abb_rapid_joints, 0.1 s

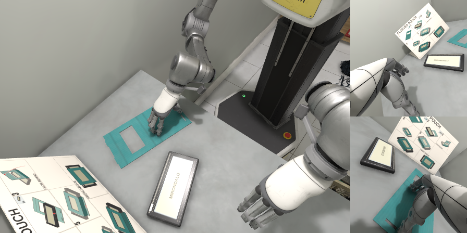R joints 26 12 -49 102 -1 -82 50, 584 -7 18, 0 -1 -100, 99 16 0, 104, tips 9 -10 133, 25 113 135, 6 114 135, -11 113 131. L joints 15 39 2 130 35 -101 26, 551 389 210, 0 0 -100, -100 0 0, 104, tips 9 10 133, 25 -112 135, 6 -113 135, -11 -113 131. Torso joints 773. Base. Camera 735 397 725, -22 -49 -84, -84 54 -10
T_ROB_R: MoveAbsJ [25.7,12.3,-49.4,101.6,-0.7,-82.3,49.8], vmax, fine, tool0;
T_ROB_R: g_MoveTo 103.7;
T_ROB_R: Set_thumb [8.7,-10.1,133.0];
T_ROB_R: Set_index [24.9,112.6,134.8];
T_ROB_R: Set_middle [6.4,114.3,135.3];
T_ROB_R: Set_ring [-11.4,113.1,131.3];
T_ROB_L: MoveAbsJ [15.2,38.8,2.2,129.6,35.1,-101.4,26.0], vmax, fine, tool0;
T_ROB_L: g_MoveTo 103.7;
T_ROB_L: Set_thumb [8.8,9.9,133.1];
T_ROB_L: Set_index [24.9,-112.5,134.8];
T_ROB_L: Set_middle [6.5,-112.6,135.3];
T_ROB_L: Set_ring [-11.4,-113.2,131.3];
Set_torso [772.6];
Set_base [0.0,0.0,0.0];

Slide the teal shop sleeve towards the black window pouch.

T_ROB_R: MoveAbsJ [26.0,12.2,-49.0,102.2,1.1,-83.7,49.1], vmax, fine, tool0;
T_ROB_R: g_MoveTo 102.2;
T_ROB_R: Set_thumb [8.8,-9.9,133.1];
T_ROB_R: Set_index [24.9,112.2,134.9];
T_ROB_R: Set_middle [8.3,104.4,137.2];
T_ROB_R: Set_ring [-11.4,113.0,131.4];
T_ROB_L: MoveAbsJ [15.3,38.8,2.2,129.6,35.1,-101.4,26.1], vmax, fine, tool0;
Set_base [-0.1,0.0,0.0];
